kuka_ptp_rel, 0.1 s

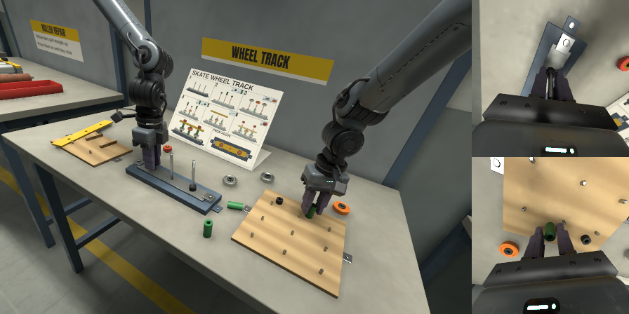R joints 60 55 -112 79 -41 -9 88, 390 -419 882, 0 0 -100, -44 90 0, 28. L joints 66 9 -126 91 -50 -24 92, 302 45 890, 0 0 -100, 98 19 0, 19. Torso joints 659. Base. Camera -109 -365 1255, 82 30 -49, 41 -90 14

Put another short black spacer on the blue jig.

R: GRIP(0.0)
L: GRIP(31.8)
